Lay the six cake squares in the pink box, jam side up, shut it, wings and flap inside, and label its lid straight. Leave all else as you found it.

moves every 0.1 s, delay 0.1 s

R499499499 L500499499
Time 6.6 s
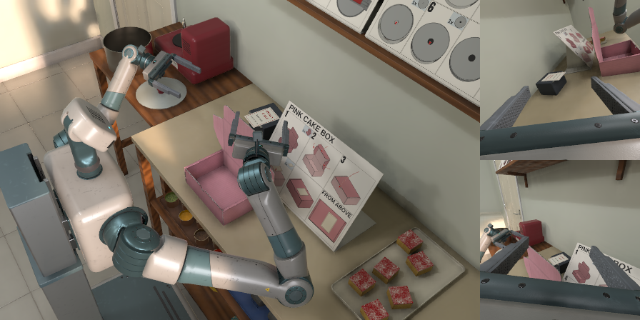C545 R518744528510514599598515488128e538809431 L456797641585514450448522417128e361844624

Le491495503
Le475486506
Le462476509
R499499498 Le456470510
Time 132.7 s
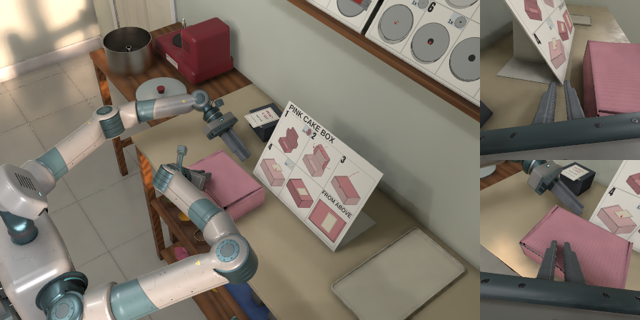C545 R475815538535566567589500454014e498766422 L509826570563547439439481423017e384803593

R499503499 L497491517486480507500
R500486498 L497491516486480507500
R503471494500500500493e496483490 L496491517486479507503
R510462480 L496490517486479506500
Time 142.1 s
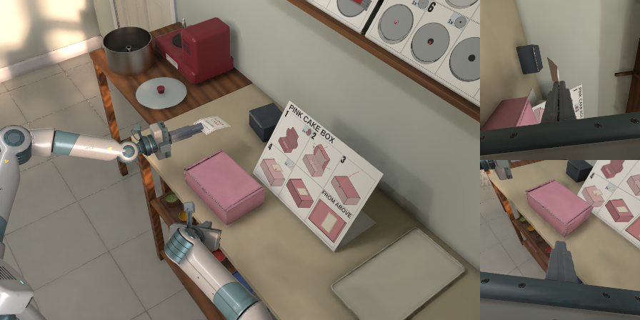C545 R480800474516566573598500478000e518764356 L471795576589500545500400500000e331770527

hold
hold
R506500514500499500500 L503502483499501502500
R514500529 L506505465497502503500
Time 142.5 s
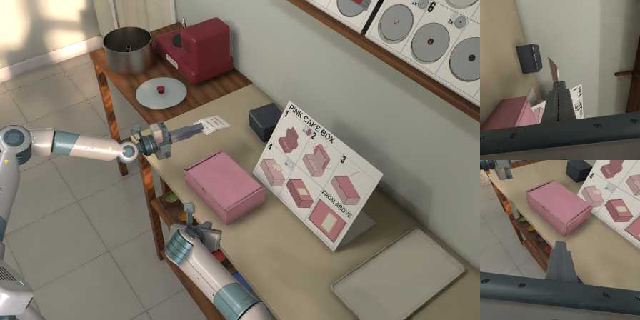C545 R480800474516566573598500478000e518764356 L471795576589500545500400500000e331770527

R521501544501498500500 L510508448496502505500e509481493
R526502552501498500500 L512511440495503506500
R527502556501497500500e497509535 L513513435494503507500e515481492
R528502557501497499500e495507537 L513512434494503507500e517482492
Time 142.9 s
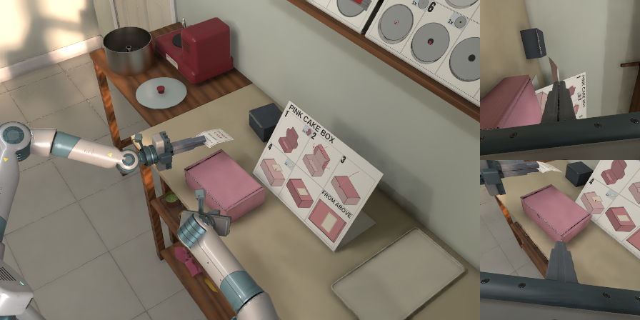C545 R488800490514566574598500481000e518767366 L475798558590508542506400505000e334763524

R528501557501497499500e493507539 L512513436494503507500
R528501558502498499500e492510541 L511511441495503507500
R528501558502498500500e490511543 L509510450496502506500
R528502558502498500500e488511544 L507508461497502505500
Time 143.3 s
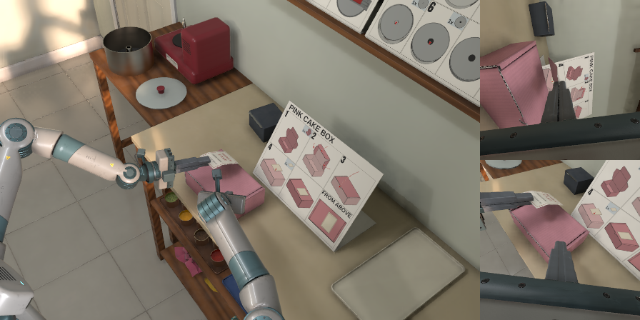C545 R496801507512566574599500484000e516768375 L478802540591516539513401511000e339758522

R527502555502497500500 L504505475
R524501551
R520500543502498499500
R515499533
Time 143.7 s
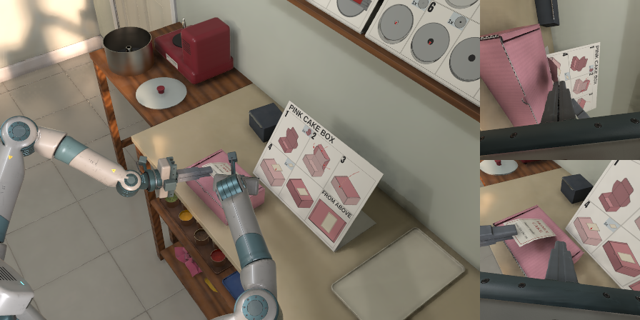C545 R505802524509565575599501487000e512771389 L480804533590520538516402513000e343754519

R510499520
R505499510
hold
hold
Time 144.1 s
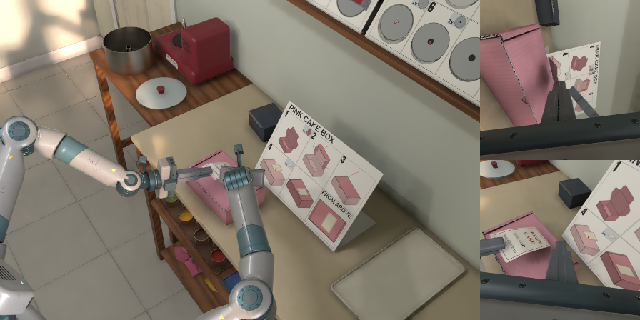C545 R509802531509564576599500488000e510773396 L480804533590520538517402513000e343753519

R499498499500500500500
hold
hold
R499499499
R494503506 L500506499
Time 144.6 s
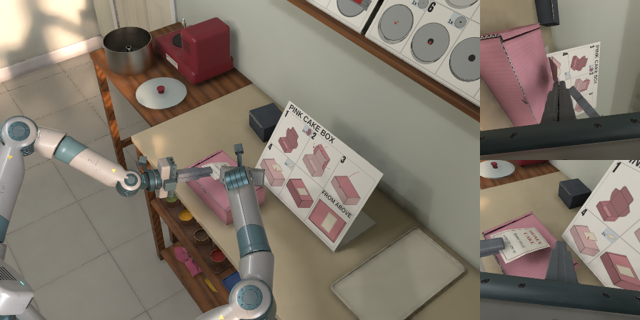C545 R508802531509564576599500488000e509773396 L480804533590520538517402513000e343753519

R485509517 L501517499500499500500
R476516529 L502527500
R471521537 L502531500
R472525534 L501525501
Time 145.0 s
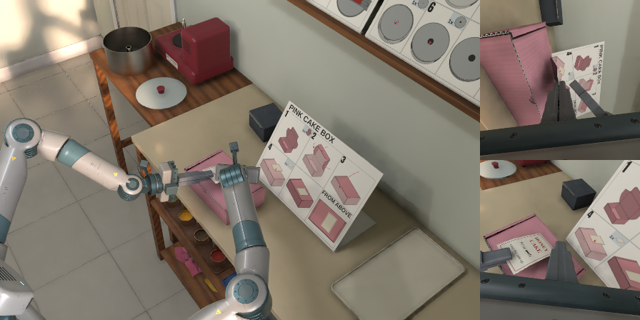C545 R504805537509564576599500488000e507774401 L480810533590520538517402513000e344757521

R478528525 L500515499
R486527515
R493523506
R497517502
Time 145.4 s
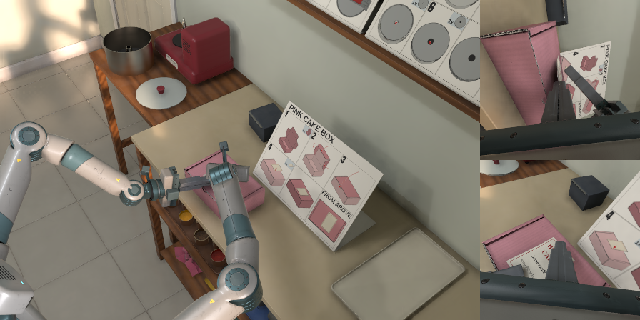C545 R497815546509565576599500488000e502778410 L481815533590520538516402513000e346762523

hold
hold
hold
hold
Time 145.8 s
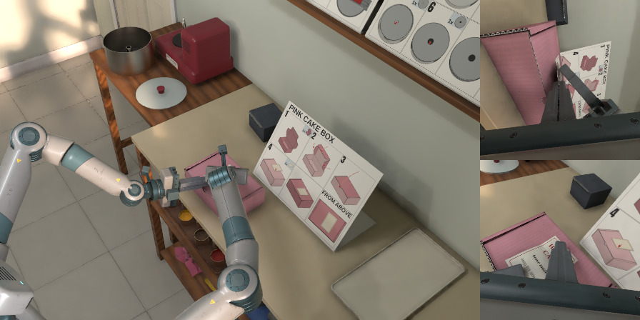C545 R497817546509564576599500488000e502781411 L481815533590520538516402513000e346762523

L499498499500500500510
L499496499500500500509
hold
L498497499
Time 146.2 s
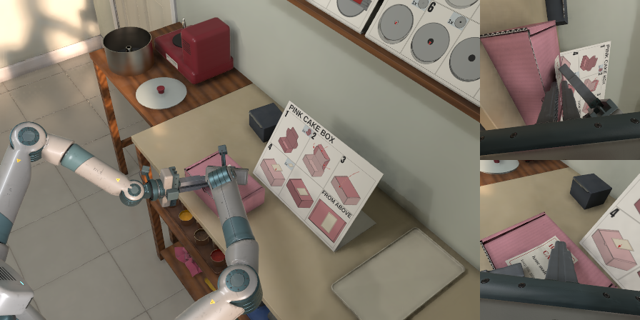C545 R497817546509564577599500488000e502781411 L481815533590520538516402513008e346762523

L490495494
R499502498 L480490489500500500520e481502504
R494496494 L472476490e470492501
R488491489 L468462494500500500523e463481497
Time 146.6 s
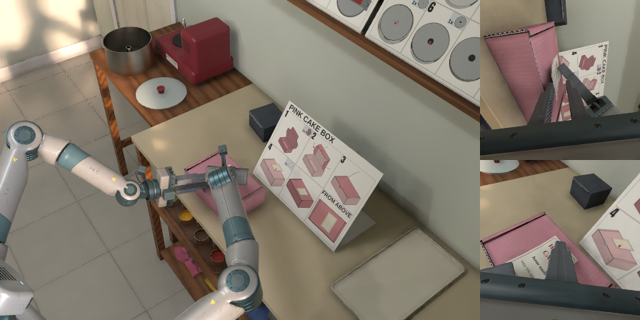C545 R497817546509564576599500488000e502781411 L477813531590520538516402513028e343761523

R482491484 L468451500e461470490
R479495481 L470446501500500500511e460466487
R483505485 L474452502e466470486
R489512491 L480461502e473480490
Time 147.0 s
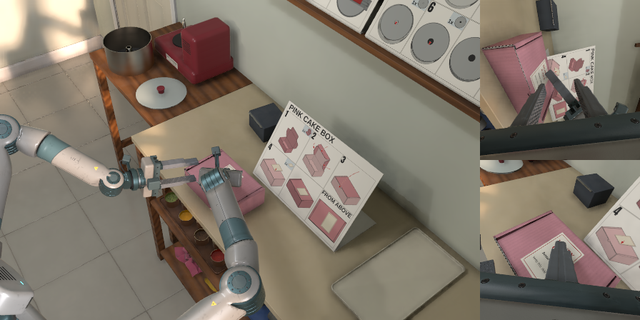C545 R490816541510564576599500488000e504778407 L466796531590520538516402513059e327751520

R496511496 L487476502e483490495
hold
hold
R499504498 L500498499
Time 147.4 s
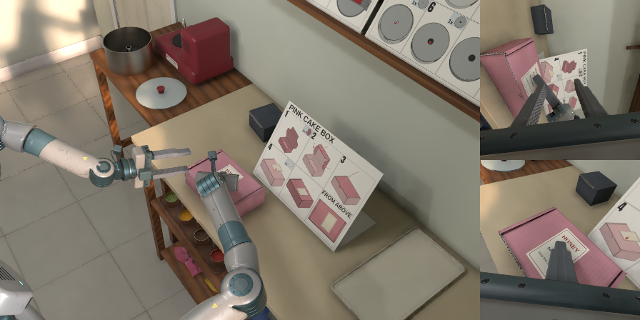C545 R489817540510564577599500488000e505779407 L462790531590520539516402513059e323748518

R495497495
R489491490
R482491485e501490494
R478494482e502491493
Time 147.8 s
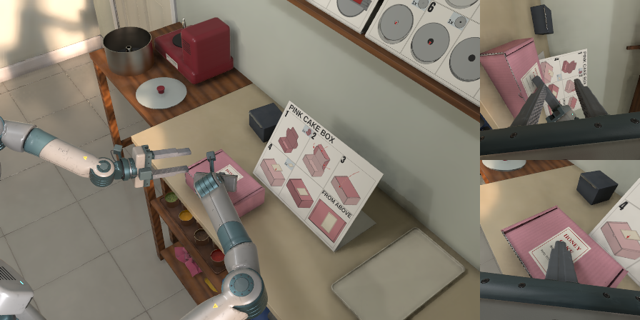C545 R487816538509564576599500488000e505777405 L463790532590520539516402513059e322748518

R481504485e502497495
R489511490
R495511495
hold
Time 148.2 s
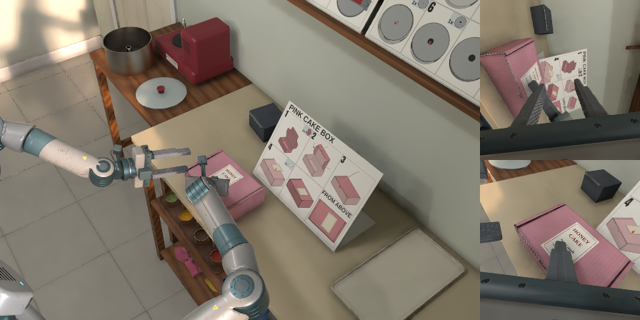C545 R482818535510564576599500488000e506776404 L462790531590520539516402513059e322748518

hold
L500500499
hold
hold
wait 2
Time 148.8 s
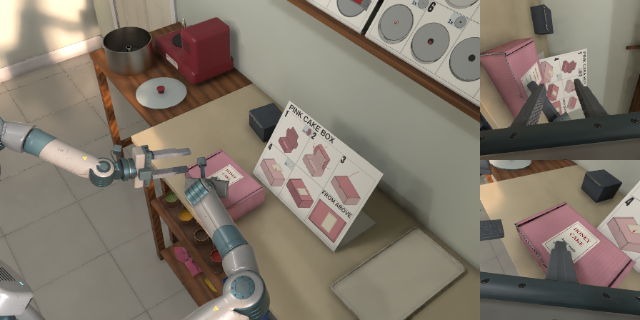C545 R482818534509564577599500488000e506776403 L462790531590520539516402513059e322748518

hold
hold
L501500500
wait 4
R501490497499500500510
R502475492499500500527
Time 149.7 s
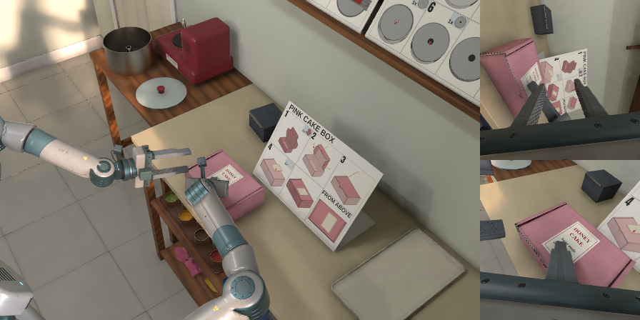C545 R482818534509564577599500488000e506776403 L463790532590520539516402513059e323748518

R505463479
R506458463500500500521
R509463453
R509469451500500500511e516484459
